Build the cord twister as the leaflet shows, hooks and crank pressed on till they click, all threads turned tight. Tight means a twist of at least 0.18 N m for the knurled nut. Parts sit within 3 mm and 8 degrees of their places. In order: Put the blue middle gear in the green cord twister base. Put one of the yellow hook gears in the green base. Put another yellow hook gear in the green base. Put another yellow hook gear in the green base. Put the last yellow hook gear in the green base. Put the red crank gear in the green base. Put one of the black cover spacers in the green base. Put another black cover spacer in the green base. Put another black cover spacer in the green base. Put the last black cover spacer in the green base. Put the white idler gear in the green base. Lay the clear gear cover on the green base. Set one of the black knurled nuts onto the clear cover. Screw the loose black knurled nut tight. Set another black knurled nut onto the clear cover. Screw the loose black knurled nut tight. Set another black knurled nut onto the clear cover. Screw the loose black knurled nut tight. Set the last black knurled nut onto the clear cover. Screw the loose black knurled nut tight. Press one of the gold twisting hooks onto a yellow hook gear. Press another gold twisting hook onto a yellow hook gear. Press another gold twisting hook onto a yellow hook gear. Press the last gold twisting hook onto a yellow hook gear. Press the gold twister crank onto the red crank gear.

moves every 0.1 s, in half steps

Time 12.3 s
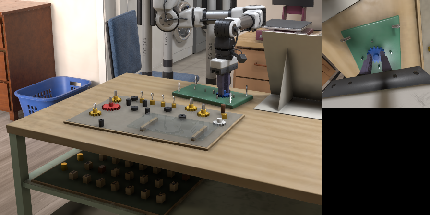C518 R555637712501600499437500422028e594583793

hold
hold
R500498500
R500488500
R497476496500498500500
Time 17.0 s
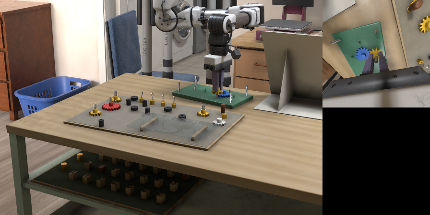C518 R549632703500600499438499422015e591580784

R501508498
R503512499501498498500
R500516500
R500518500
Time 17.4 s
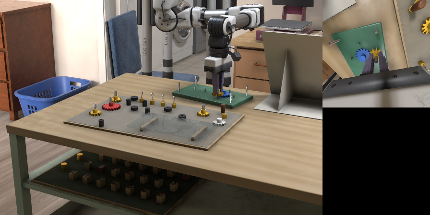C518 R549634703501600500439500421015e590580783

R500522500
R500518500
R500510500
hold
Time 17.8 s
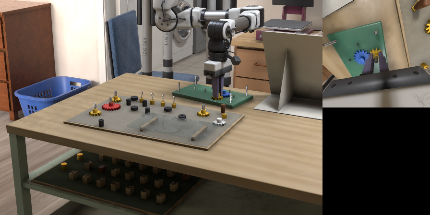C518 R549637703501600500438500421015e591582783

hold
R500502500500500500513
hold
hold
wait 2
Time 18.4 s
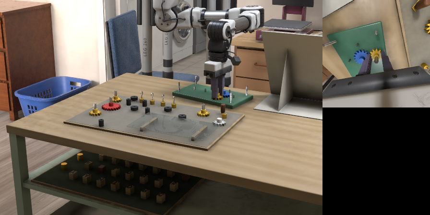C518 R549637703501600500438500421028e591582783

hold
R500492500
R500478500
R499450497
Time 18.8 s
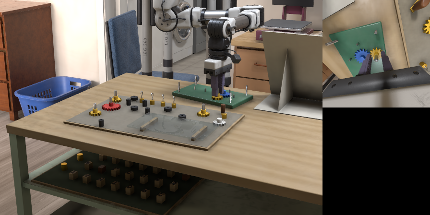C518 R549636703501600500438500421028e591581783

R498420495
R485420466500502500500
R466452420500504500500
R450486380500504500500
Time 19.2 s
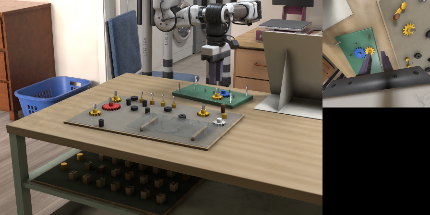C518 R545622693500600500437500422028e586574776

R444500364500504500500
R448506374500504500500
R454516390498504499500
R468528421498504499500
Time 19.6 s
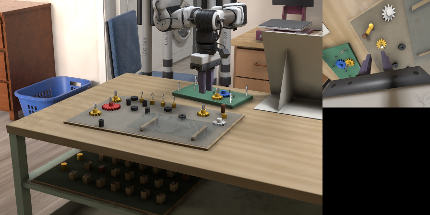C518 R535624669500600500435500424028e569575755

R484534459
R499530488
R503518499
hold
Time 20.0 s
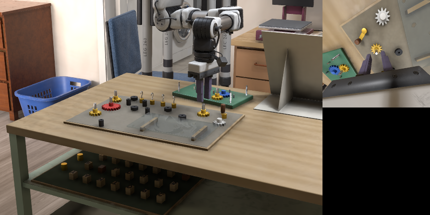C518 R534628666500600500434500424028e565577751

hold
hold
R500508500
R500520500
R500540500
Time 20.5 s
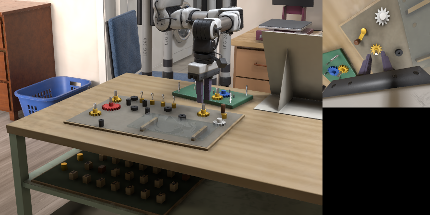C518 R534630666500600499434500424028e565578751

R500550500
R500546500
R500532500499500502472
R500516500
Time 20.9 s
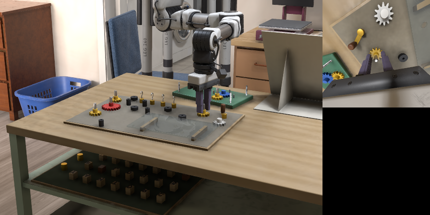C518 R534639666500600499434499424028e566582751

hold
hold
hold
hold
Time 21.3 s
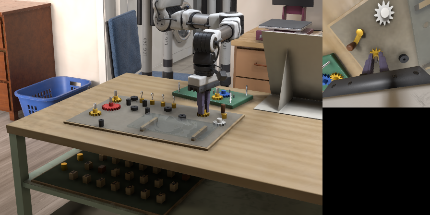C518 R534639666499600499434499424015e566583751

R502498501
R502488501
R502472501
R503444504500498500500
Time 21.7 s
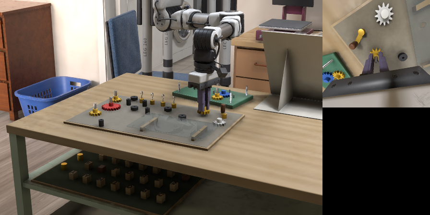C518 R535636666499600499434499424015e566582751

R509424513
R534432545500496500500
R560458579
R579484601500496500500
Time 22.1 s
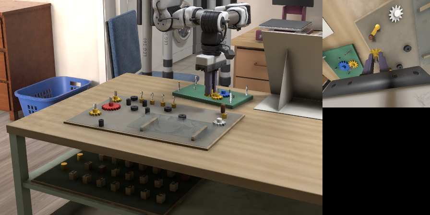C518 R543625677500600499436499423015e573575759

R583494607502496501500
R582500609502496501500e574506607
R581504606502496501500e563508606
R570518592e550514596
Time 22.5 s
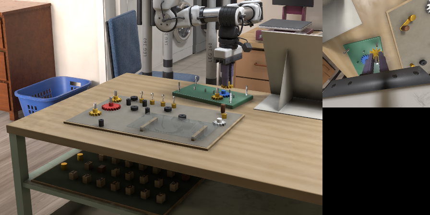C518 R557624695500600499438499421015e588576780

R553532571503498499500e535518576
R530540540503498499500e520524542
R512536517
R501522503
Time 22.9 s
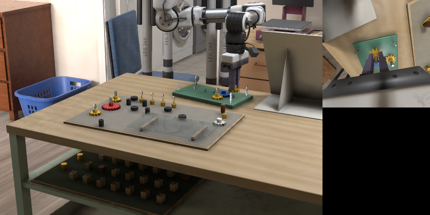C518 R564632705500600500439500421015e593580790

hold
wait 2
R500504500
R500508500
R500514500
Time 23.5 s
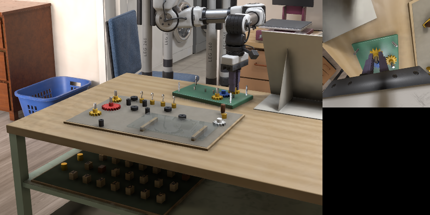C518 R564633705500600500439500420015e593580790

R500516500
R500520500
R500520500
R500516500
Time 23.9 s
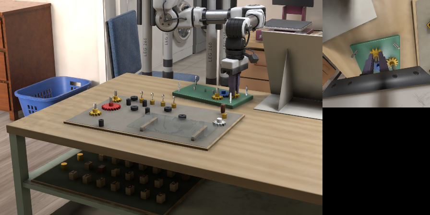C518 R564636705500600500439500420015e593582790

R500506500498502499500
hold
hold
R500500500500500500513
hold
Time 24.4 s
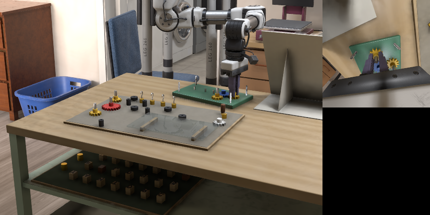C518 R564637705501600499439500421015e594583791

hold
hold
hold
hold
R500498500
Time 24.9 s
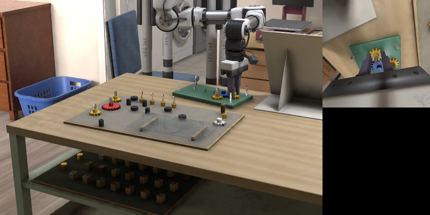C518 R564637705500600499439500421028e594583791

R500488500
R500472500
R497444501
R487426500
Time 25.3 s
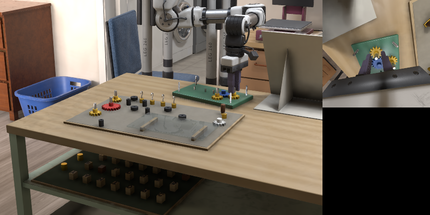C518 R564632705501600499439500421028e593580791

R443440500
R397470498501502503500
R368494498502504501500
R364500498500504500500
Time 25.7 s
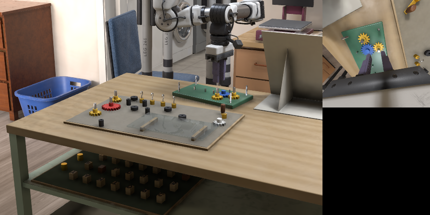C518 R547624705500600499438500422028e590575784

R364500498500504500500
R366500499499504502500
R366500499499504502500
R366500499500504500500
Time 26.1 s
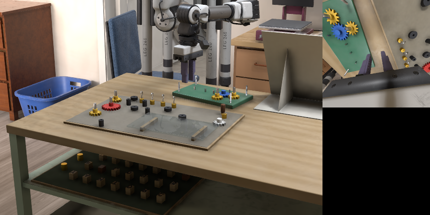C518 R520624705500600499436499423028e582573770

R364498498500504500500
R364500498500504500500
R366500499499504502500
R366500499499504502500
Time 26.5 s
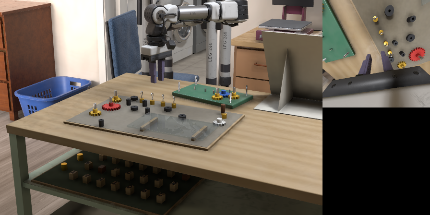C518 R497624705501600499434500425028e568571755

R366500499499504502500
R368500500500504500500
R381504500500504500500
R402510501
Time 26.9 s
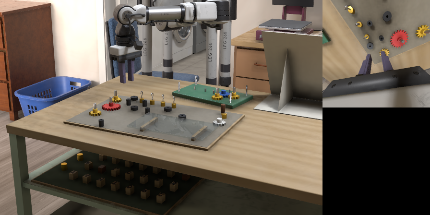C518 R467624705501600499432500427028e549569742

R440520501
R474524499
R496520498
hold
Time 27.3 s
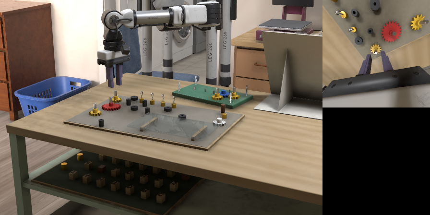C518 R460628705500600499431500427028e543571739

hold
hold
R502508501
R502522501
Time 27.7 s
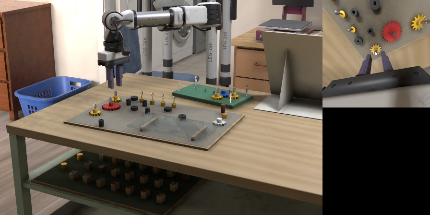C518 R460629705500600499431499427028e543572739

R502540501
R502552501
R500548500502500501500
R500534500502500501472
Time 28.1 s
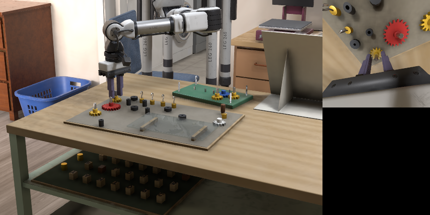C518 R460638705500600500432500427028e544576738

R500516500
hold
hold
hold
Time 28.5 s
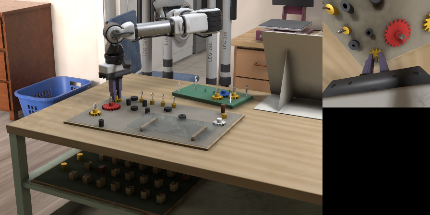C518 R460640705500600500432500427015e544577738

hold
R500498500
R500486500
R504468500
R521440503
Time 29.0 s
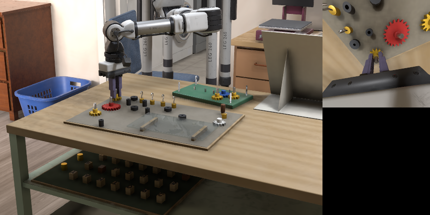C518 R460637705500600500431500427015e544576738

R548424507500498500500
R586436514
R620462518500496500500
R640486521500496500500
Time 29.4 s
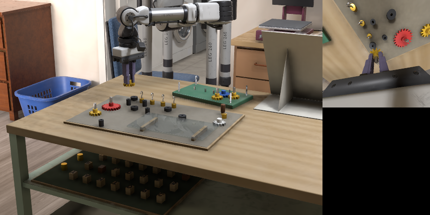C518 R472626707500600499432499427015e557570746

R645494521501496498500e607510583
R645500521501496498500
R645500521501496498500
R645500521501496498500
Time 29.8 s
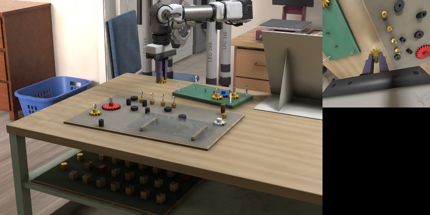C518 R504624712500600499435499424015e577572764

R645500521502496501500
R644502523502496501500
R642506522501496498500
R628516520499496497500
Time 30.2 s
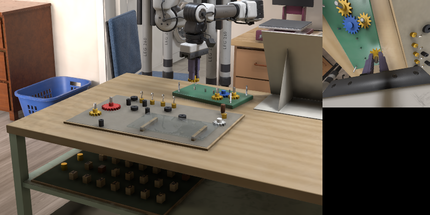C518 R532625716499600500437499423015e591575785

R608528515
R566536509500498500500
R530534503
R504522502
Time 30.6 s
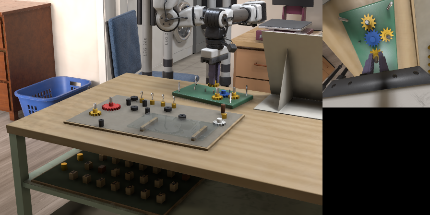C518 R547631718500600499438499422015e595579795

hold
R500500500
hold
hold
R500506500500496500500
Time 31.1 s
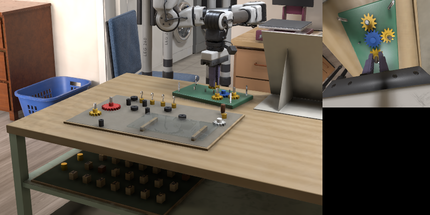C518 R548632718500600499438499422015e595579795

R500512500500492500500
R500516500
R500516500
R500520500
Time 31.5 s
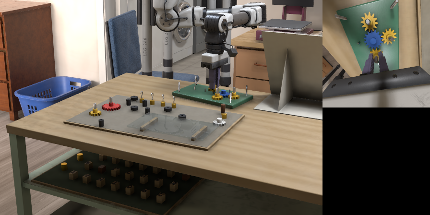C518 R548635718500600499441499420015e595580795

R500522500
hold
R500506500
hold
hold
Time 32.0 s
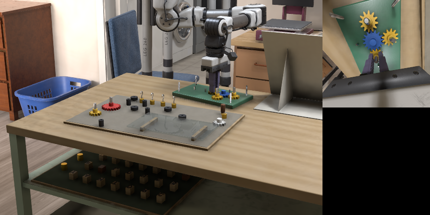C518 R548637718500600499441499420015e595582795

R500500500500500500513
hold
hold
hold
hold
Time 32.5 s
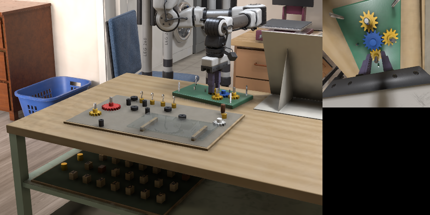C518 R548637718500600499441499420028e595582795

hold
R500494500
R500480500
R496454498
R489428495
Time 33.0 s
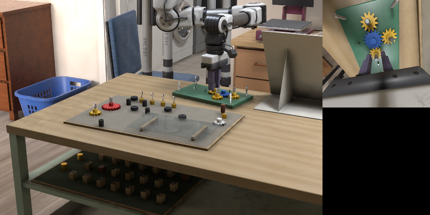C518 R547633718500600499441499420028e595580795

R458430481
R415460460
R381488443
R369502439
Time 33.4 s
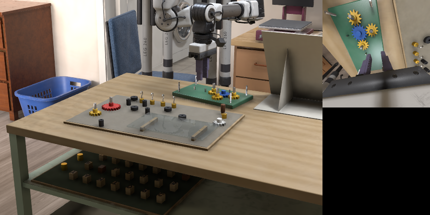C518 R533624711500600499440499420028e589574782

R369500439500498500500
R371500440
R371500440
R371502440
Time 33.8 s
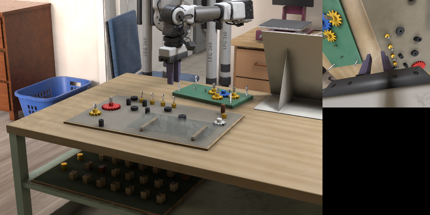C518 R508624699500600500441500419028e574572760

R369500439
R369500439
R372500438
R372500438
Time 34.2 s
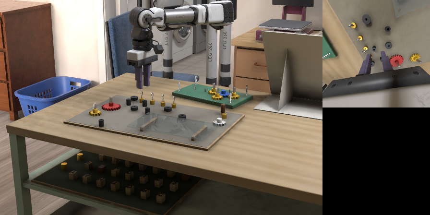C518 R482624687500600500441500419028e552571743

R372500438
R371500440
R379504443500498500500
R392508448
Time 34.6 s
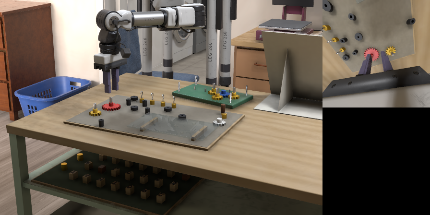C518 R456624675500600500442500419028e525572733

R421514461
R459524479
R489526490497500501500
hold
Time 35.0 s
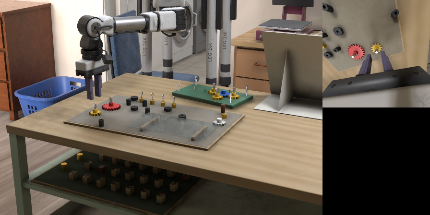C518 R445628670500600500442500419028e512575731

R501504498
hold
hold
R501510498
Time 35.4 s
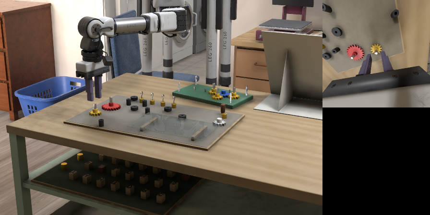C518 R445628670500600500442499419028e512575731

R501522498
R501540498
R500550500
R502546501
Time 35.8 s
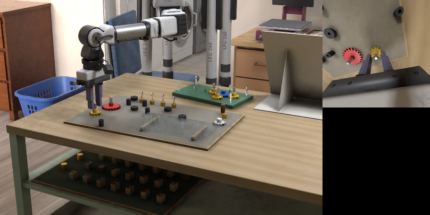C518 R446636670500600500442500419028e512579730

R500532500500500500472
R500516500
hold
hold
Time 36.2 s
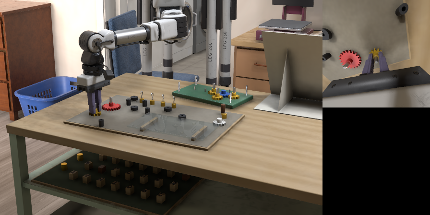C518 R446639670500600500442500419015e513581730

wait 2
R500498500
R500486500
R502468501
R515438507500498500500
